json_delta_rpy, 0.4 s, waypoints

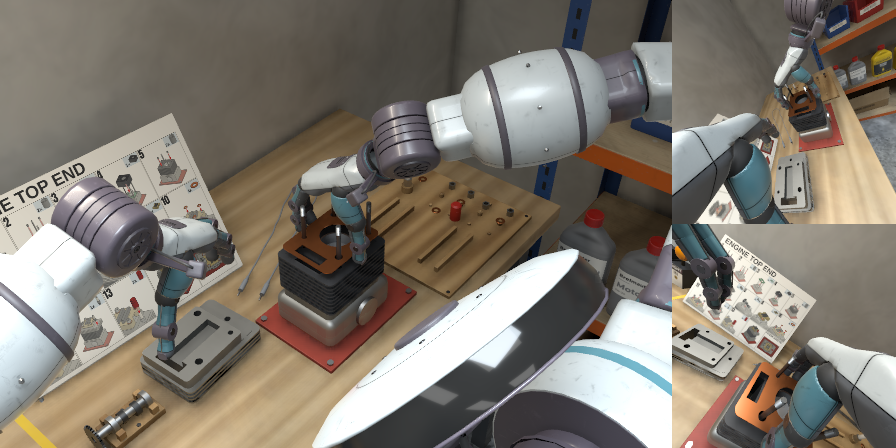R 632 -302 994, 2 0 -100, 100 7 2, 95, tips 22 -2 153, 29 113 155, 5 114 154. L 618 -41 1047, 1 0 -100, -49 87 0, 119, tips 21 31 142, 30 -147 143, 6 -148 143. Base. Camera -30 322 1786, 55 -53 -65, -70 -71 -1

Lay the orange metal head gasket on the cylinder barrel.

{"right": {"position": {"x": 0.3, "y": -1.0, "z": -6.6}, "rotation": {"roll": -0.3, "pitch": 0.4, "yaw": 0.0}, "grip": 0.67, "thumb": {"thumb_x": -1.0, "thumb_y": 16.0, "thumb_z": 1.0}, "index": {"index_x": 0.4, "index_y": -11.6, "index_z": 0.0}, "middle": {"middle_x": 0.0, "middle_y": -4.8, "middle_z": -0.4}}, "left": {"position": {"x": -0.1, "y": -0.3, "z": -0.2}, "index": {"index_x": 0.1, "index_y": 0.0, "index_z": 0.0}, "middle": {"middle_x": 0.0, "middle_y": 0.0, "middle_z": 0.1}}, "base": {"forward": -0.1, "left": -0.1, "turn_left": 0.0}}
